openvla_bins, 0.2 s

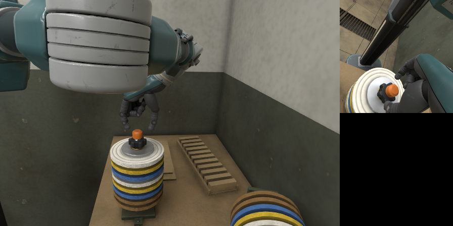R -81 33 574, -4 94 35, -100 -6 6, 30, tips 15 15 124, 15 78 125, 6 43 74, -10 40 66, -22 39 59. Base. Camera 527, 4 -93 -36

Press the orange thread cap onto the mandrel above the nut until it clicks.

139 125 132 128 128 128 80 128 128 128 128 128 128 128 128 128 128 128 128 128 128 128 128 128 128
